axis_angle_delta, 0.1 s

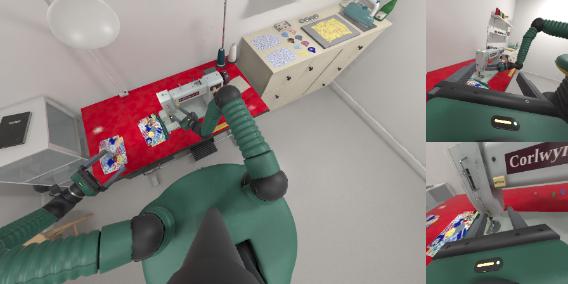R 631 16 81, 87 44 -24, 45 -89 0, 56. L 374 335 250, 50 -87 -7, -87 -49 -9, 110. Camera 81 -18 858, 34 -13 -93, -36 -93 0

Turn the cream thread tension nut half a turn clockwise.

right position: 0.4 -0.1 -0.8; rotation: -0.54 0.45 -0.71 0.9; gripper: 5.6
left position: 0.2 0.0 -0.1; rotation: 0.28 0.96 -0.01 0.1
